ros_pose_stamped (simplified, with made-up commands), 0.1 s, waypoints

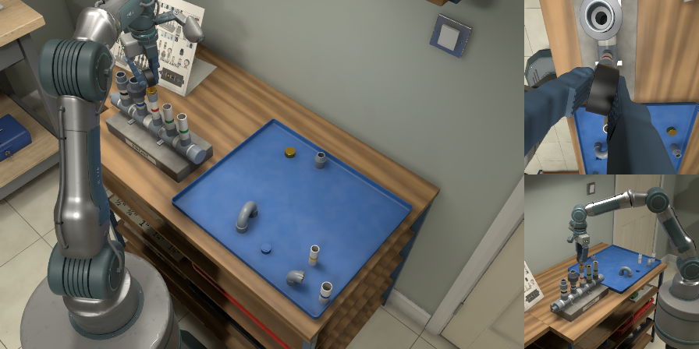R 511 331 270, -1 0 -100, 94 -34 -1, 21. Base. Camera -138 -607 1209, 48 40 -78, 65 -76 1
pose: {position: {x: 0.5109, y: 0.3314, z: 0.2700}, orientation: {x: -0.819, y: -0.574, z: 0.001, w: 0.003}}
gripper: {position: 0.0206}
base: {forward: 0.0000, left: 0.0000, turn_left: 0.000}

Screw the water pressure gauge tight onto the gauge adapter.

pose: {position: {x: 0.5092, y: 0.3273, z: 0.2640}, orientation: {x: -0.907, y: -0.420, z: 0.000, w: -0.001}}
gripper: {position: 0.0117}
base: {forward: -0.0001, left: 0.0007, turn_left: 0.000}
